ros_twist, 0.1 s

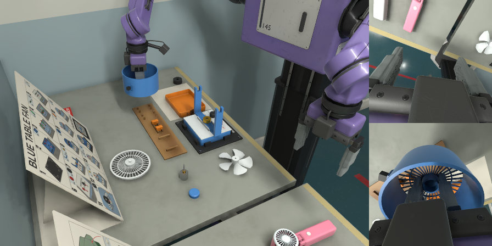R 484 -287 134, 1 -1 -100, -55 -84 0, 30. L 410 334 207, 0 0 -100, 0 -100 0, 94. Base. Camera 945 518 668, -50 -61 -61, -77 63 0

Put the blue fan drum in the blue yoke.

right_twist: {linear: {x: -0.106, y: 0.197, z: 0.084}, angular: {x: 0.01, y: 0.01, z: 0.87}}
right_gripper: {position: 0.000}
left_twist: {linear: {x: 0.000, y: 0.000, z: 0.000}, angular: {x: 0.00, y: 0.00, z: 0.00}}
left_gripper: {position: 0.094}
cmd_vel: {linear: {x: 0.000, y: 0.000}, angular: {z: 0.00}}
